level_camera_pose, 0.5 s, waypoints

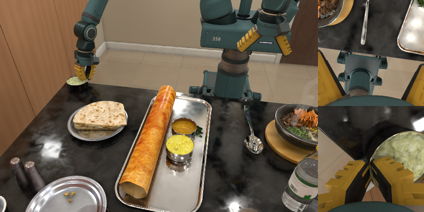R -313 563 930, -13 98 -16, -63 -21 -75, 1. L 307 328 685, 0 100 0, -98 0 18, 87. Camera 599, 0 61 79, 100 -1 0
R422641483487598484437479425001 L577582421500600500402500518087

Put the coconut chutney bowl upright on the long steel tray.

R422639483481596478438472427000
